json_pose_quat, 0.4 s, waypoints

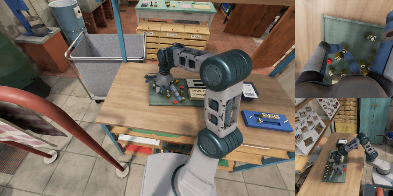R 533 160 64, 2 0 -100, 88 -48 2, 13, tips 0 -16 157, 122 0 139, 0 16 158, -128 0 134. Base. Camera 14 174 651, 60 9 -79, 15 -99 0
{"arm": {"position": [0.533, 0.160, 0.064], "rotation": [0.006, 0.859, 0.512, 0.008], "gripper": 0.013, "thumb": [0.000, -0.016, 0.157], "index": [0.122, 0.000, 0.139], "middle": [0.000, 0.016, 0.158], "ring": [-0.128, 0.000, 0.134]}, "base": [0.000, 0.000, 0.000]}

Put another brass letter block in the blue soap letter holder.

{"arm": {"position": [0.526, 0.115, 0.109], "rotation": [0.004, 0.848, 0.530, 0.006], "gripper": 0.000, "thumb": [0.000, -0.011, 0.155], "index": [0.126, 0.000, 0.135], "middle": [0.000, 0.007, 0.153], "ring": [-0.129, 0.000, 0.134]}}
